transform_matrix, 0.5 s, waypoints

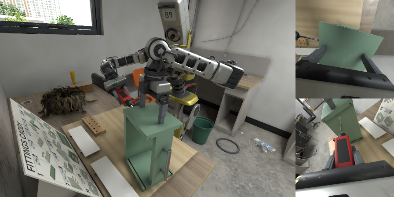R 466 18 214, 8 84 -54, 93 -27 -27, 42. L 530 244 272, 2 0 -100, 25 97 0, 110. Base. Camera 869 530 533, -67 -60 -43, -69 72 6
right matrix: 0.371 0.925 0.083 0.466 0.479 -0.267 0.837 0.018 0.796 -0.270 -0.542 0.214; gripper: 0.042
left matrix: -0.968 0.252 0.018 0.530 0.252 0.968 -0.004 0.244 -0.018 0.001 -1.000 0.272; gripper: 0.110
base: 0.000 0.000 0.000

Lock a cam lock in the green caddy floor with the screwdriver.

right matrix: 0.364 0.928 0.078 0.458 0.499 -0.265 0.825 -0.018 0.786 -0.261 -0.560 0.226; gripper: 0.032
left matrix: -0.968 0.252 0.018 0.531 0.252 0.964 0.084 0.246 0.004 0.085 -0.996 0.279
